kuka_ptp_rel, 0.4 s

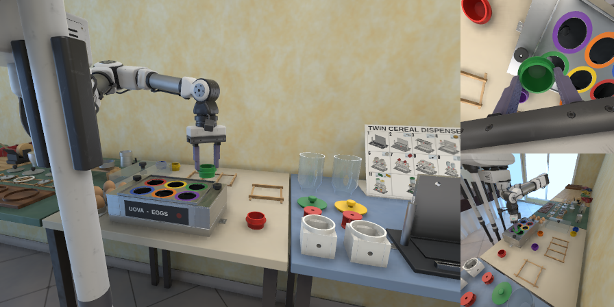R joints -29 107 87 132 75 81 39, 513 -222 165, -1 0 -100, -62 78 0, 51. Torso joints 649. Base. Camera -151 -462 370, 94 23 -23, 24 -97 1

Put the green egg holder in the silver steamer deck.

GRIP(44.8)
SET_base({forward -2.6, left 32.8, turn_left 0.02})
